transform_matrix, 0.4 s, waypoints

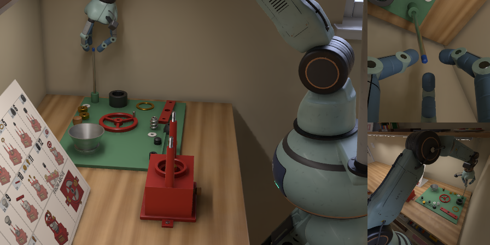R 597 -248 194, 29 -12 -95, 96 3 29, 30, tips 0 -23 147, 20 12 147, -20 11 147. Base. Camera 312 1267 692, 0 -90 -44, -100 -3 4
matrix: 0.007 0.956 0.293 0.597 0.993 0.028 -0.116 -0.248 -0.119 0.292 -0.949 0.194; gripper: 0.030; thumb: 0.000 -0.023 0.147; index: 0.020 0.012 0.147; middle: -0.020 0.011 0.147
base: 0.000 0.000 0.000

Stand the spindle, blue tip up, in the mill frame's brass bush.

matrix: -0.011 1.000 -0.005 0.596 1.000 0.011 0.001 -0.251 0.001 -0.005 -1.000 0.121
